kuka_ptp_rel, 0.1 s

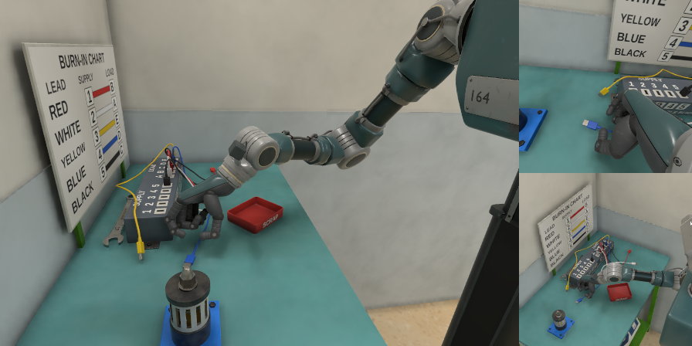R joints 13 33 -26 107 23 -58 62, 550 -118 848, 14 47 -87, 95 -30 -1, 16, tips 17 25 106, 17 68 107, 6 44 75, -10 40 66, -21 39 60. Torso joints 739. Base. Camera 516 368 1194, -17 -91 -39, -98 17 4

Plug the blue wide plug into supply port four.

PTP_REL {A1 -0.01, A2 -0.07, A3 -0.03, A4 -0.03, A5 -0.09, A6 0.01, A7 0.02}
GRIP(15.9)
SET_index({index_x 0.0, index_y -1.2, index_z 0.0})
